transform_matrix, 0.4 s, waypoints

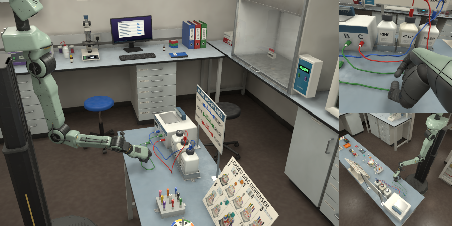R 566 -87 55, 15 47 -87, 95 -30 0, 4, tips 23 39 128, 24 72 130, 8 52 89, -13 49 79. Base. Camera 241 -1668 1208, 27 85 -46, 95 -30 1
matrix: 0.266 0.953 0.148 0.566 0.830 -0.304 0.467 -0.087 0.490 -0.001 -0.872 0.055; gripper: 0.004; thumb: 0.023 0.039 0.128; index: 0.024 0.072 0.130; middle: 0.008 0.052 0.089; ring: -0.013 0.049 0.079
base: 0.000 0.000 0.000

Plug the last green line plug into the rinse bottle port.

matrix: 0.478 0.834 0.274 0.570 0.730 -0.551 0.403 -0.042 0.488 0.007 -0.873 0.073; thumb: 0.023 0.039 0.129; index: 0.024 0.074 0.130; ring: -0.013 0.048 0.079
